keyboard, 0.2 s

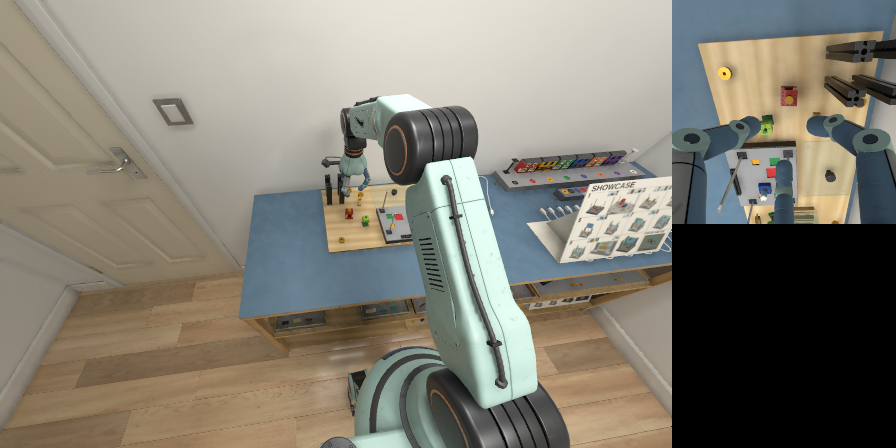R 56 576 599, 1 100 -1, 44 1 90, 50, tips 0 -33 146, 29 16 147, -28 17 146. Base. Head -7 53. Camera 764, 0 80 60, 100 0 0

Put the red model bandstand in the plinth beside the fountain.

> a3 f33 w5
